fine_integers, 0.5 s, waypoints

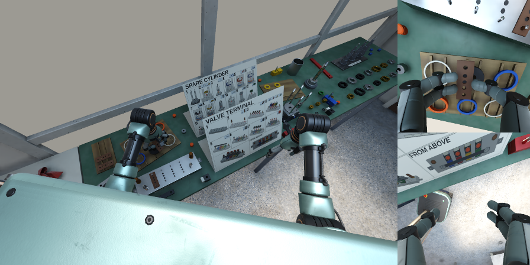R 459 -301 123, 0 0 -100, 35 -94 0, 88, tips 0 -53 146, 12 52 147, -12 52 147. L 431 270 69, 1 0 -100, -77 64 -1, 22, tips 0 21 130, 12 -17 131, -12 -17 131. Base. Camera 120 11 788, 50 8 -86, 17 -99 0
45870,-30112,12266,30902,5648,-9,8799,0,-5341,14577,1151,5164,14668,-1152,5174,14692,43065,27036,6851,-13352,28324,-148,2160,0,2127,12984,1151,-1743,13093,-1152,-1743,13096,0,0,0

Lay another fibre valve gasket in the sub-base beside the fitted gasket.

45729,-30136,12319,30894,5647,-11,8823,0,-5363,14574,1152,5139,14659,-1151,5149,14683,42939,26994,6933,-13352,28321,-153,712,0,1779,12817,1152,-1409,12965,-1152,-1407,12968,-7855,1519,-1003
